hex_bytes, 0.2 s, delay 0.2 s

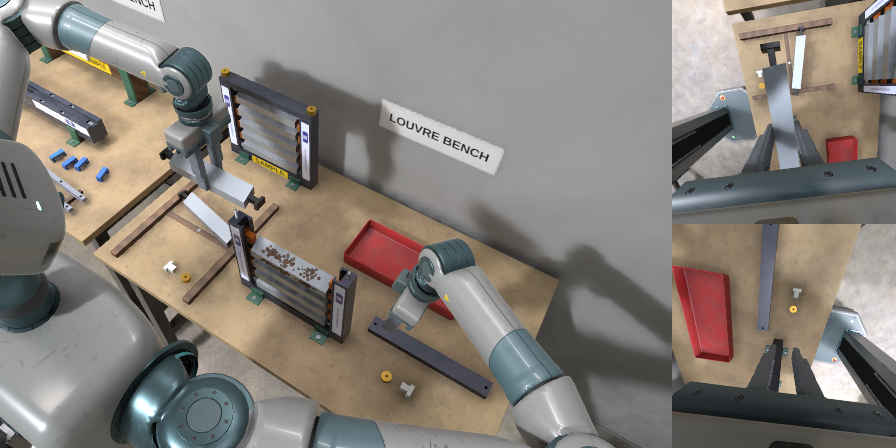R 146 897 467, -20 97 13, -52 1 -85, 30. L -241 776 730, 0 100 0, 54 0 84, 35. Base. Camera 1902, 3 79 62, 100 -3 0

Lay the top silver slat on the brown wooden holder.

6CE7DD6F180487981CC4FA347F689E800800800CDF800800800
